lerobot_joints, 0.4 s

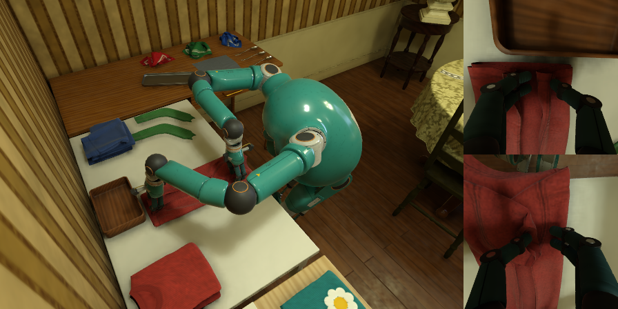R joints 132 22 -79 106 100 -82 1, 323 126 38, -2 3 -100, -35 93 4, 28, tips 0 -23 145, 12 22 146, -12 22 147. L joints 116 66 -80 85 -87 70 -24, 654 186 31, 24 -16 -96, 32 -92 23, 28, tips 0 23 145, 12 -22 147, -12 -22 146. Torso joints 316. Base. Camera 485 916 958, -13 -70 -71, -98 19 -1
{"right_j1.pos": 132.3, "right_j2.pos": 22.3, "right_j3.pos": -79.1, "right_j4.pos": 106.1, "right_j5.pos": 99.6, "right_j6.pos": -82.3, "right_j7.pos": 1.2, "right_grip.pos": 22, "right_thumb_x.pos": 0.0, "right_thumb_y.pos": -22.9, "right_thumb_z.pos": 145.5, "right_index_x.pos": 11.5, "right_index_y.pos": 21.7, "right_index_z.pos": 146.5, "right_middle_x.pos": -11.5, "right_middle_y.pos": 22.5, "right_middle_z.pos": 146.5, "left_j1.pos": 116.3, "left_j2.pos": 65.5, "left_j3.pos": -79.5, "left_j4.pos": 84.9, "left_j5.pos": -86.8, "left_j6.pos": 70.3, "left_j7.pos": -23.6, "left_grip.pos": 23, "left_thumb_x.pos": 0.0, "left_thumb_y.pos": 23.3, "left_thumb_z.pos": 145.4, "left_index_x.pos": 11.5, "left_index_y.pos": -22.2, "left_index_z.pos": 146.8, "left_middle_x.pos": -11.5, "left_middle_y.pos": -22.2, "left_middle_z.pos": 146.5, "t1.pos": 316.4, "forward.pos": 0.0, "left.pos": 0.0, "turn_left.pos": 0.0}

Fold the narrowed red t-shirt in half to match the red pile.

{"right_j1.pos": 131.8, "right_j2.pos": 20.3, "right_j3.pos": -78.1, "right_j4.pos": 104.6, "right_j5.pos": 98.9, "right_j6.pos": -80.5, "right_j7.pos": 1.7, "right_grip.pos": 22, "right_thumb_x.pos": 0.0, "right_thumb_y.pos": -22.9, "right_thumb_z.pos": 145.5, "right_index_x.pos": 11.5, "right_index_y.pos": 21.6, "right_index_z.pos": 146.5, "right_middle_x.pos": -11.5, "right_middle_y.pos": 22.4, "right_middle_z.pos": 146.0, "left_j1.pos": 118.7, "left_j2.pos": 64.0, "left_j3.pos": -81.7, "left_j4.pos": 83.2, "left_j5.pos": -88.2, "left_j6.pos": 76.9, "left_j7.pos": -23.0, "left_grip.pos": 22, "left_thumb_x.pos": 0.0, "left_thumb_y.pos": 24.0, "left_thumb_z.pos": 145.4, "left_index_x.pos": 11.5, "left_index_y.pos": -22.6, "left_index_z.pos": 146.9, "left_middle_x.pos": -11.5, "left_middle_y.pos": -22.7, "left_middle_z.pos": 147.1, "t1.pos": 316.4, "forward.pos": 0.0, "left.pos": 0.1, "turn_left.pos": 0.0}
